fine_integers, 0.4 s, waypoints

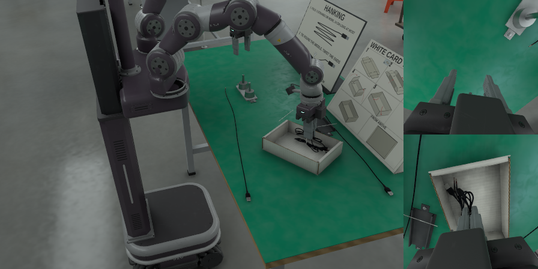R 475 -424 78, 4 -2 -100, -85 -53 -2, 6. L 468 249 112, 1 0 -100, -94 -35 -1, 56. Base. Camera -77 -1397 838, 16 81 -56, 97 -24 -7
47517,-42374,7763,27422,-15307,649,557,46829,24926,11210,-25781,17840,-108,5602,0,0,0

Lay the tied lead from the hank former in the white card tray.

46144,-40052,2797,27456,-15390,32,1959,46773,24945,11228,-25791,17844,-126,5602,-16,-3,1
